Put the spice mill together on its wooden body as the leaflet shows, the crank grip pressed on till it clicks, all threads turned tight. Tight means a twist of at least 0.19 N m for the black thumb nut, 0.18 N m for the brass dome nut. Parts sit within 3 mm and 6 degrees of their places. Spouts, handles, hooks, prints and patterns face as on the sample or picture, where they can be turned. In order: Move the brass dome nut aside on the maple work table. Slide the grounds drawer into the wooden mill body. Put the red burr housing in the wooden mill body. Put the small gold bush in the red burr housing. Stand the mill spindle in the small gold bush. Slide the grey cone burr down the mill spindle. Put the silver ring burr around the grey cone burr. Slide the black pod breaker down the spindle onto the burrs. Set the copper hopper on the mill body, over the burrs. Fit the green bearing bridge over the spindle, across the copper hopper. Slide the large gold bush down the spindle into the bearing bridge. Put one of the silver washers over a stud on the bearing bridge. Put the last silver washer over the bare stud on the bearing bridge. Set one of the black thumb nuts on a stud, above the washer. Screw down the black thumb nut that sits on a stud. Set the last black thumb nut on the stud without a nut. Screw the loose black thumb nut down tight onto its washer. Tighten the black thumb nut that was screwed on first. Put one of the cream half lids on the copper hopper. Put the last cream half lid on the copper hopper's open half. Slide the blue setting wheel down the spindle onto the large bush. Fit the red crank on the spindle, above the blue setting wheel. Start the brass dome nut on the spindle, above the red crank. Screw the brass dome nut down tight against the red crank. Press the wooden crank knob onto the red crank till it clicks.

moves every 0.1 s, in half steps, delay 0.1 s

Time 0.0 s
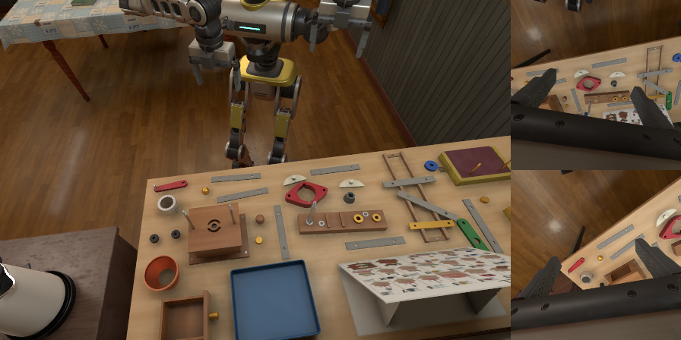C554 R465627418500600500595500469110e409583462 L546605419500600500595500469110e596569467

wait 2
L502500494498500501500
L504502487493498502500
L506504479489496503500
L507504471484496504500
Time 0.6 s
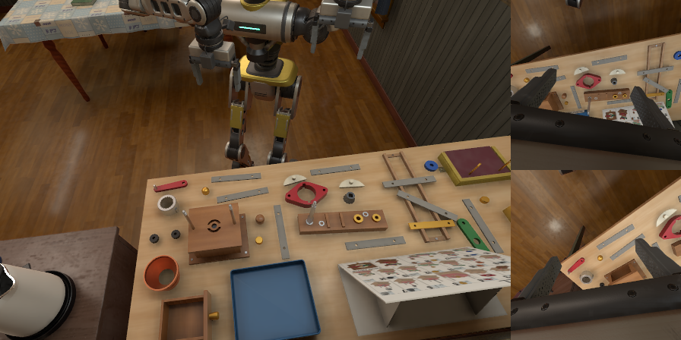C554 R465627418500600500595500469110e409583462 L547605416498600494596500471110e597570467

L509502461479496506500e510508509
L514502454477496508500e513510512
L516502446472496509500e516516509
L519500437467496507500e521520508
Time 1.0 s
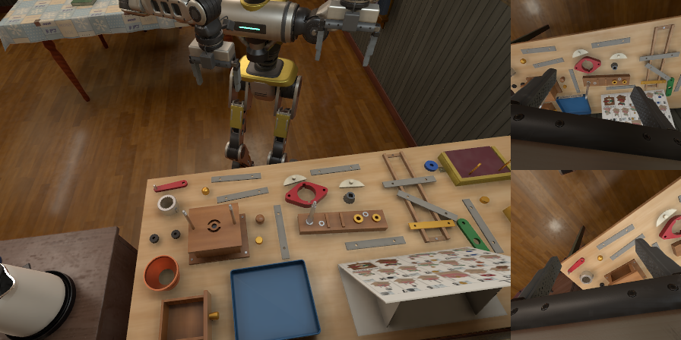C554 R465627418500600500595500469110e409583462 L549606407494597478596500474110e600573469

L522494432462496508500e522522511
L524488426458496508500e522526511
L527484422454498507500e524530509
L528478421452500507500e524532509
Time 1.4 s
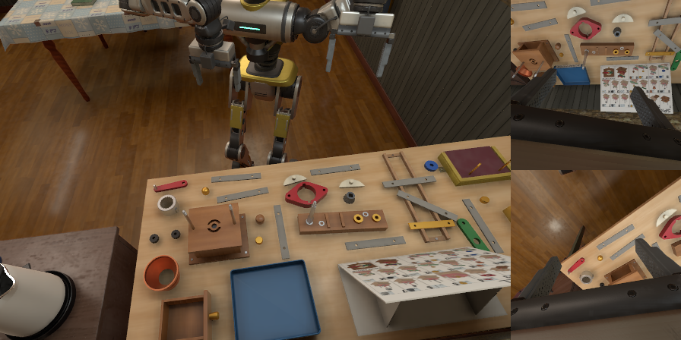C554 R465627418500600500595500469110e409583462 L554604391489586450597498476110e605578471

L528470421448502506500e525534507
L525462422445506503500e526540505
L520454427441510501500e524540505
L513450433439512501500e524544503
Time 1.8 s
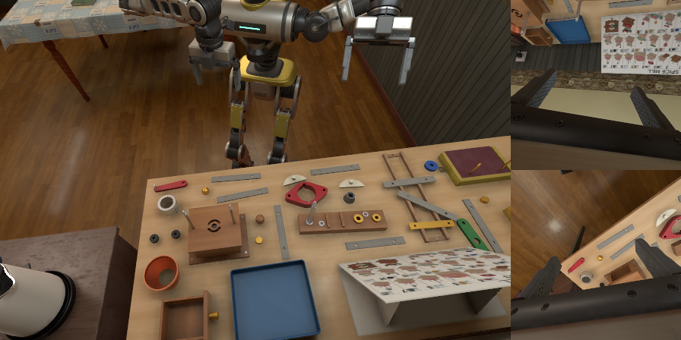C554 R465627418500600500595500469110e409583462 L560596375484560422596491474110e610586472

L504444443438516498500e523548499
L492440456437520494500e520550495
L478436468434524491500e517552491
L463434485433530488500e515552490
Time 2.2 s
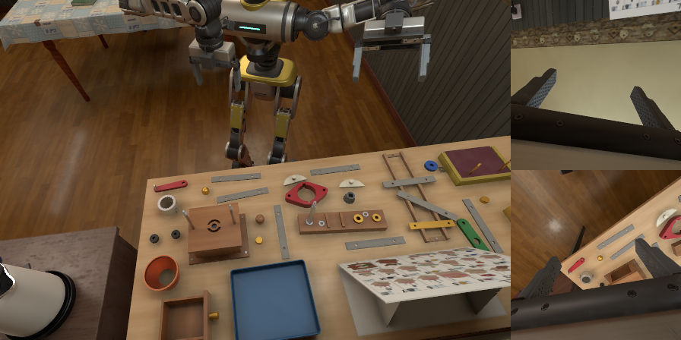C554 R465627418500600500595500469110e409583462 L558583365473520406591474468110e614596471

L446434507432536484500e512546489
L435428531432538478500e509536492
L427416556427538470500e505518497
L429410577421536462500
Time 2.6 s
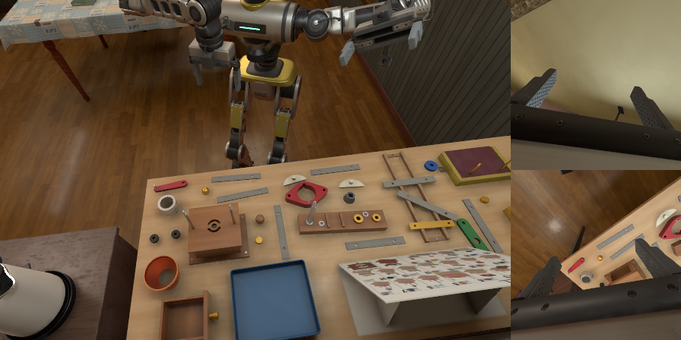C554 R465627418500600500595500469110e409583462 L545568371448480417575443466110e616603470

L432416595418532459500
L445432601416528461500
L468462587418524466500
L489498557429518466500
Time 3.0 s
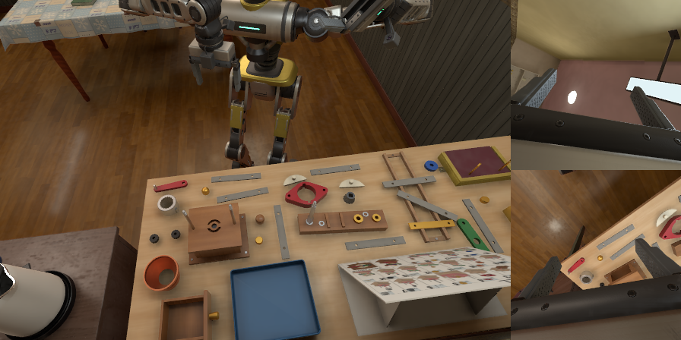C554 R465627418500600500595500469110e409583462 L534554390424458450549413499110e617605471

L494530536441516466500e503536482
L488554528448516464500e502544473
L479572521452516459500e499542468
L477588516457516454500e495530467
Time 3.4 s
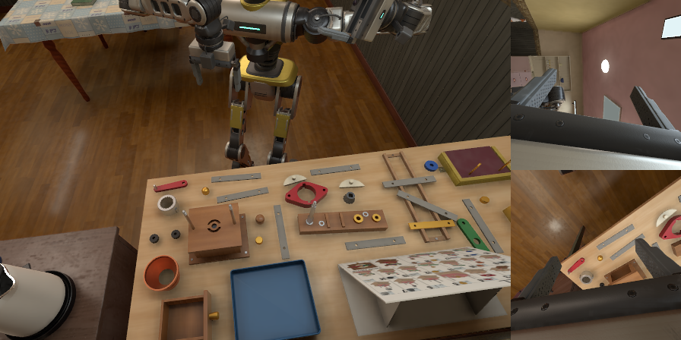C554 R465627418500600500595500469110e409583462 L531567397408469478522409535110e617612466

L476602512460516451500e494526469
L477614506465518448500e491526466
L482620499468518445500
L489626495473516442500
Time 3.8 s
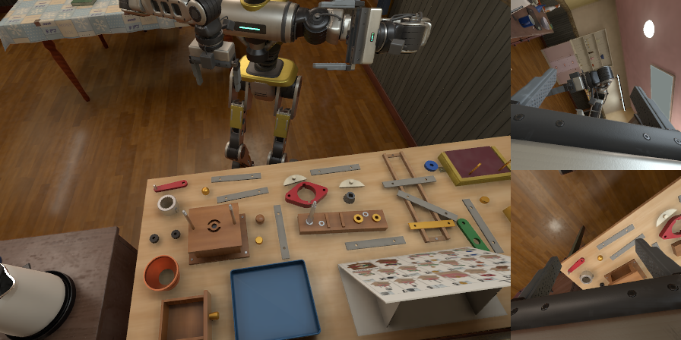C554 R465627418500600500595500469110e409583462 L527588398400498493498416554110e615618459

L498626491476516441500e485516464
Re500496500 L508626488480516440500e485506466
L516622482483514439500e485504464
Re502500501 L527618479484514435500e483500466
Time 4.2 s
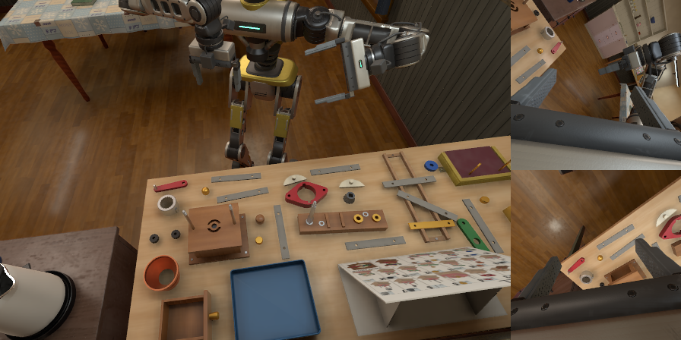C554 R465627418500600500595500469110e409582462 L529617395411545502468435569110e612620452

L536608475489512438500e480498467
L545590476490510441500e484496470
Re500496500 L550580477492508443500e485494473
Re500506500 L555568477493506446500e484492477
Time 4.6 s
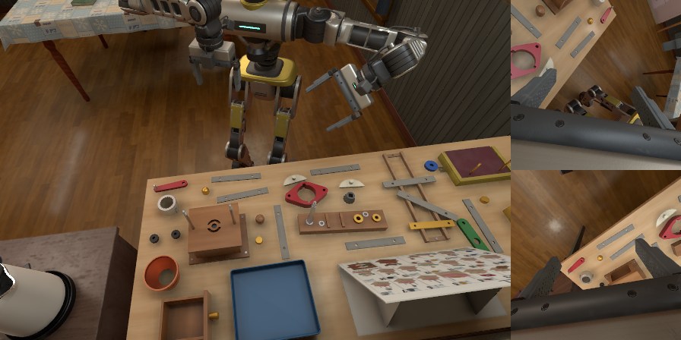C554 R465627418500600500595500469110e409582462 L537634390434575503452455575110e609619446

L557554475494504448500e484492477
L559540478496502451500e483488478
L558532482497500453500e487488481
L555524483498498458500e488492484
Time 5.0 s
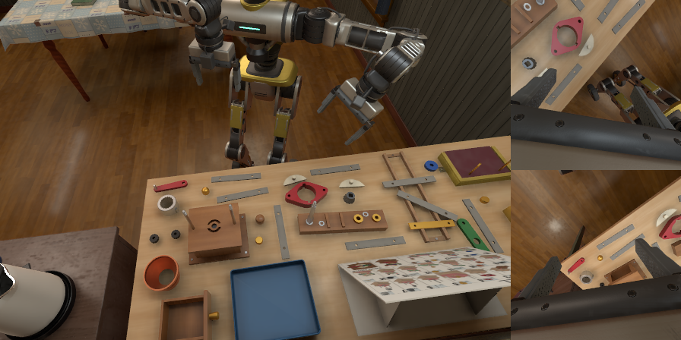C554 R465627418500600500595500469110e409583462 L549643386465594502441477577110e606617441

L549516483498498464500e489492486
L544508486499498468500e491492489
L539504489500498471500e492490491
L534500491499498477500
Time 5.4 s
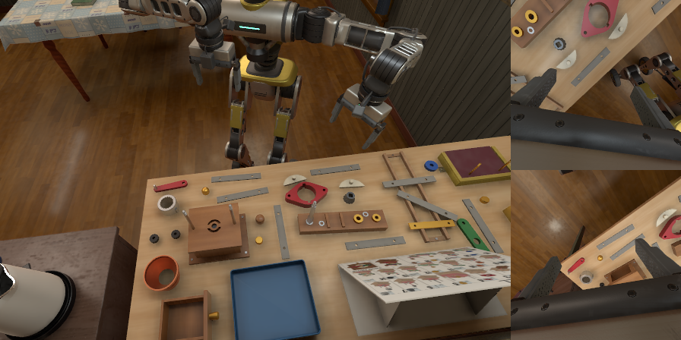C554 R465627418500600500595500469110e409582462 L559646383488599501436492576110e604615439

L527500493499498481500
L520500495500498485500
L511500497501498490500
L507498498499500496500
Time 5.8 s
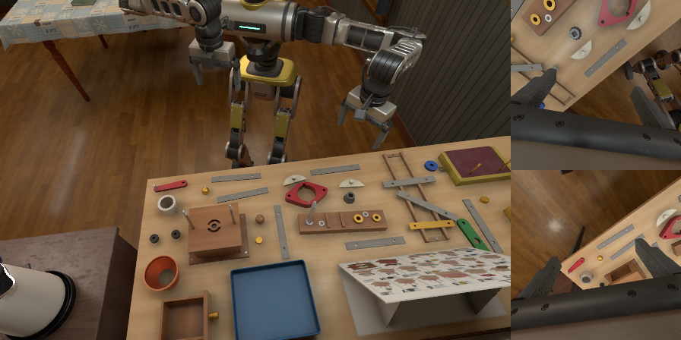C554 R465627418500600500595500469110e409582462 L564646382500600500434499575110e603614437

L502500499
L500500500
hold
hold
R478506498 L473508498498496501460
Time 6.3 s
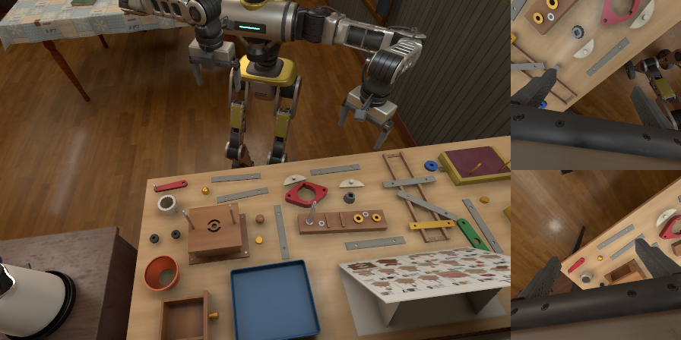C554 R465627418500600500595500469110e409582462 L564645382500600500434500576110e603614438

R454512493 L443516496495494503460
R426518489 L414524494493492504460
R412520487 L400528491491490503472
R406522487 L394530492490488505500e463496464
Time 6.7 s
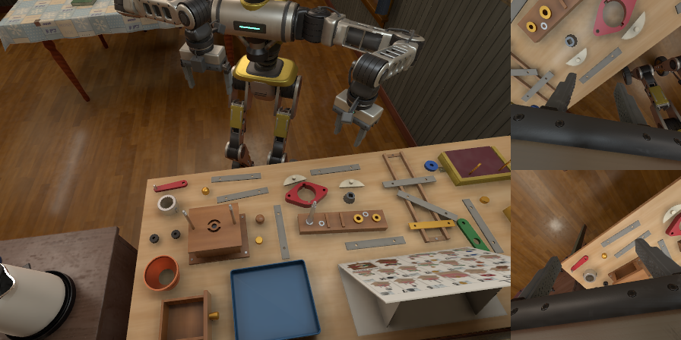C554 R454630416500600500595500469110e400586466 L551649380498600496431502572043e598615432

R405524489 L392530493490488505500
R404522486 L392528493490488505500
R404522486e459518527 L392530491489490507500
R406524487e465514527 L392532491489490507500
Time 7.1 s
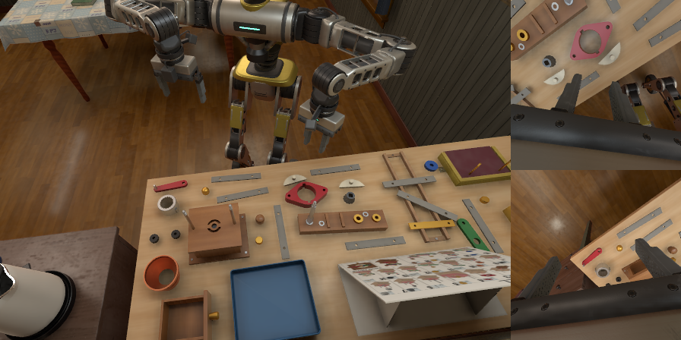C554 R433634413500600500595500469110e390592471 L528656379495599488425504566042e588615424

R410522488e468518524 L392530491489488507500
R422518489 L392530491491488508500
R434514489 L392530491491490508500
R454510493 L394532492489490507500
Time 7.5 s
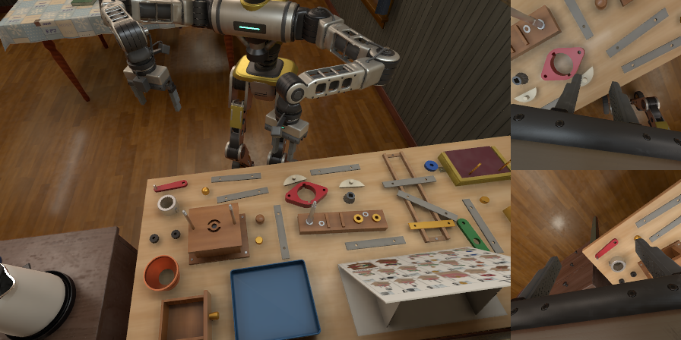C554 R415639411500600500595500469110e384595476 L504662377491598481419504559042e573617416

R468508495 L394530492489488507500
R486504498 L394528492491488508500
R496502499 L392528491491490508500
R500500500 L392530491489490507500
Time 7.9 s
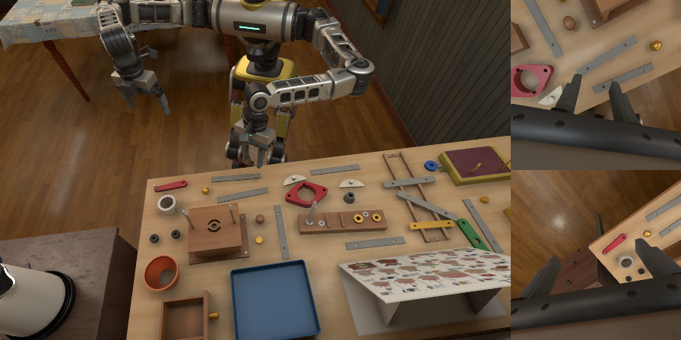C554 R410640410500600500595500469110e383596476 L479669375488596473414504551042e554620411

L394530492489490507500
L394528492491490510500
L394530492491490510500
L400538491491490508500
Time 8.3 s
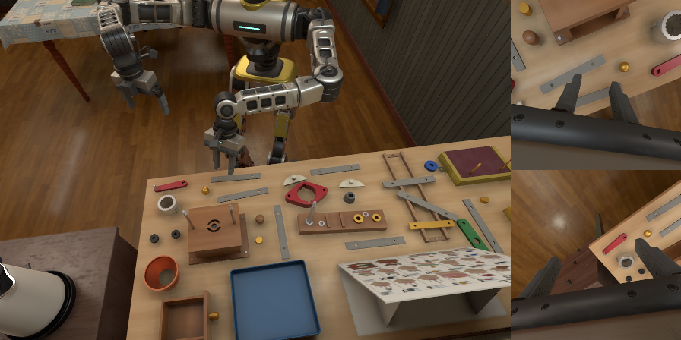C554 R409640410500600500595500469110e383596476 L459675373485593467411502545042e534624411

L411546492491492508500
L443554494
L478558498497498503500
L499546498
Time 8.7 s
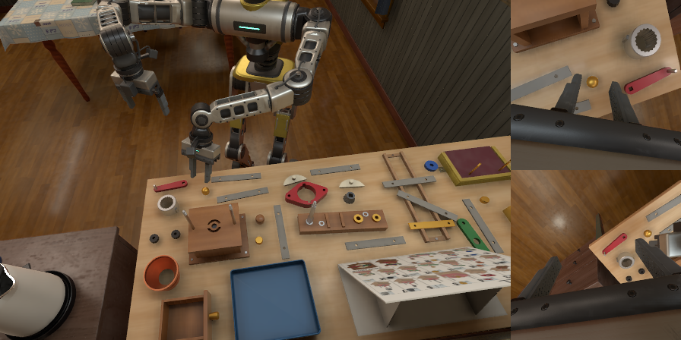C554 R409640410500600500595500469110e383596476 L443685372483591462409500540042e521630415

L502530499
L500514500
L500506500
hold
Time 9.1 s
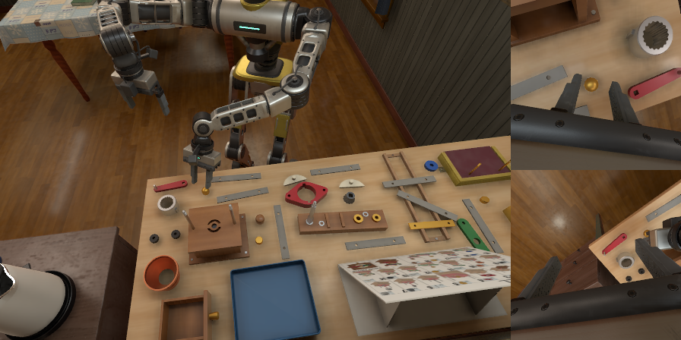C554 R410640410500600500595500469110e383596476 L443691372483591462408499540042e521632415

hold
L504522499
L506542500
L506550500
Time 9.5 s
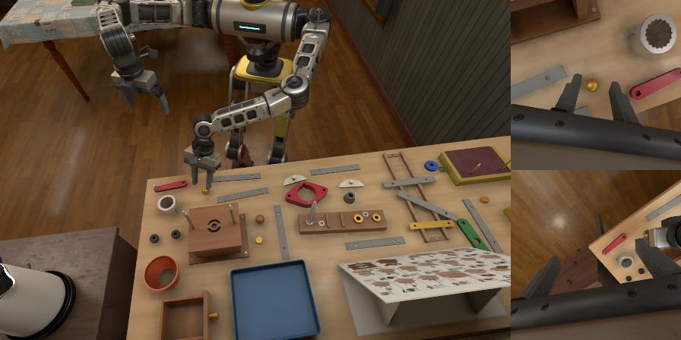C554 R410640410500600500595500469110e383596476 L444695372483591462408500540042e521634416

L502542501
L500532500
L499522502
L500510500
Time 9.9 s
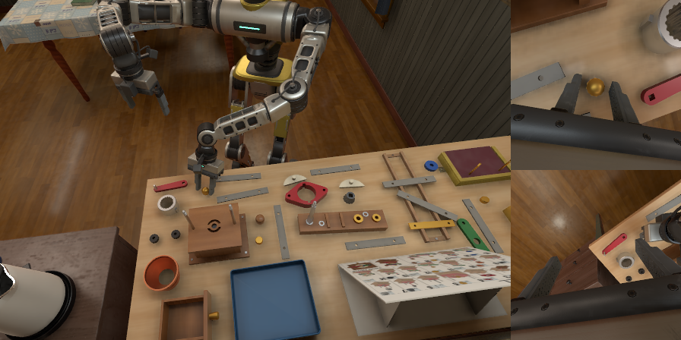C554 R410640410500600500595500469110e383596476 L444703372483591462408500540042e520638417

L500504500
hold
L500500500500500500460
L500500500500500500460
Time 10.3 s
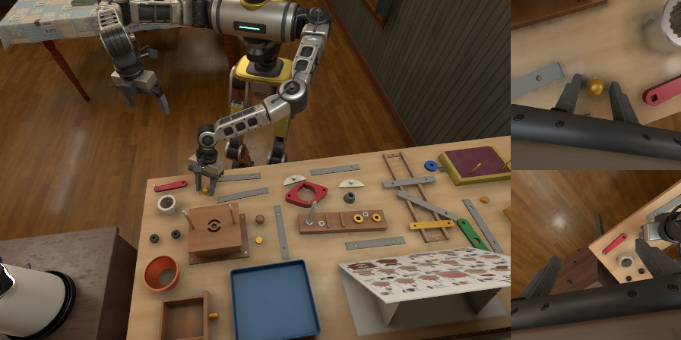C554 R410640410500600500595500469110e383596476 L444703372483591462408500540028e520638417

L500500500500500500473
hold
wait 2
L500472500
L506444502
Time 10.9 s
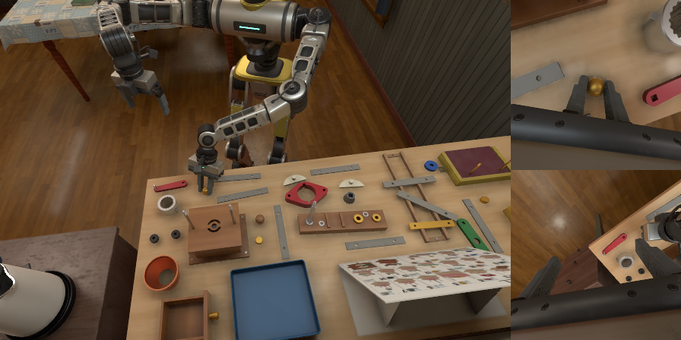C554 R409640410500600500595500469110e383596476 L444701372483591462408500540025e521638417

L534430504
L566438509
L590460512e599470475
L604484516
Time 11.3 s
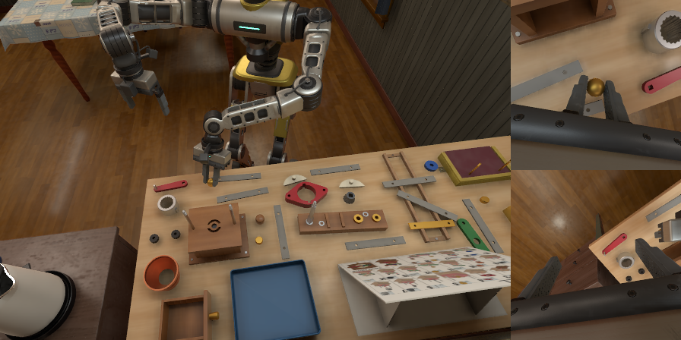C554 R410640410500600500595500469110e383596476 L459689375482590461408499540025e535630412

L611500518
L608508517
L587532515
L561556512
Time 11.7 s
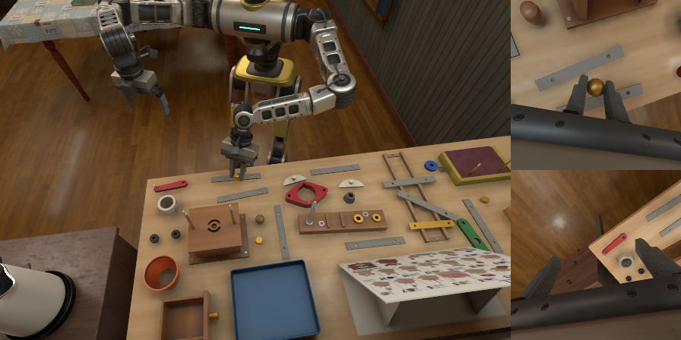C554 R410640410500600500595500469110e383596476 L479693378482591461408499540025e557630412

L534560506
L512552501
L502536501
L499524502
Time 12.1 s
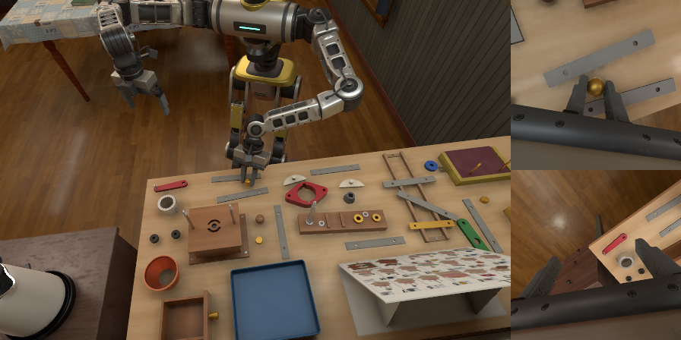C554 R409640410500600500595500469110e383596476 L481702378483591462408500540025e560636413

hold
hold
hold
L501502498500500500513
hold
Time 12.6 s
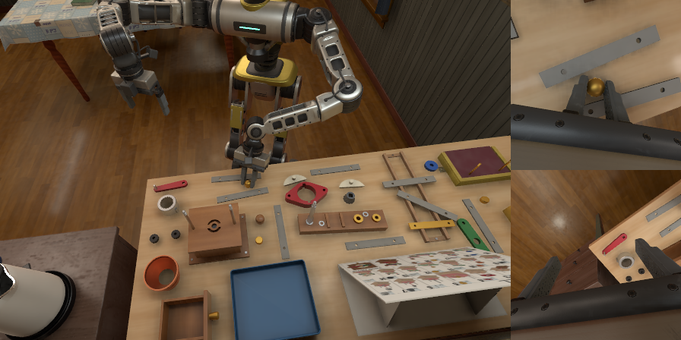C554 R410640410500600500595500469110e383596476 L481703378482591461408499540036e560636413

hold
hold
L500494500
L500472500
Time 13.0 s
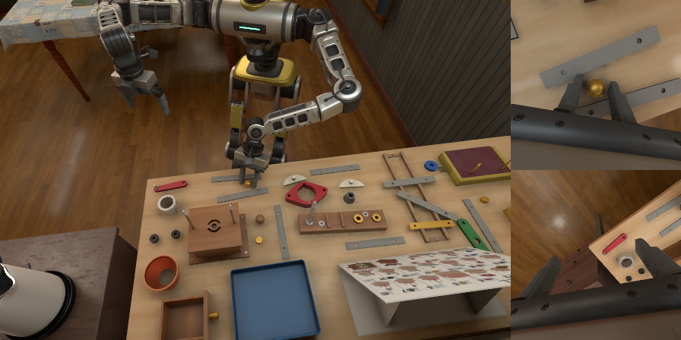C554 R410640410500600500595500469110e383596476 L481703378483591461408499540038e560636413

L500442500
L511416499501500498500e514454496
L528404498503502497500e527446500
L554412493506506495500e550452508
